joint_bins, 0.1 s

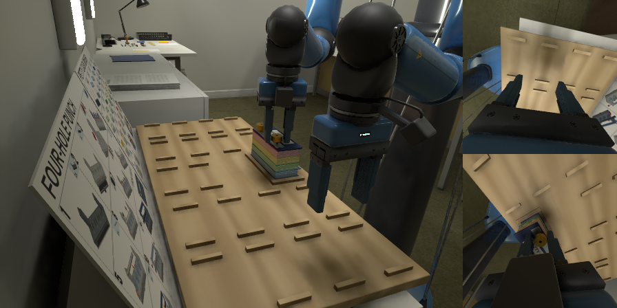R joints -45 2 105 0 -108 -26, 338 42 116, 0 0 -100, 95 -32 0, 31. L joints 16 -7 116 0 -109 -106, 369 301 120, 0 0 -100, 100 0 0, 68. Torso joints 710. Base. Camera 667 635 372, -32 -85 -41, -94 34 3

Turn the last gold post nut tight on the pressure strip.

128 128 128 128 128 83 84 128 128 128 128 128 128 185 128 128 128 128
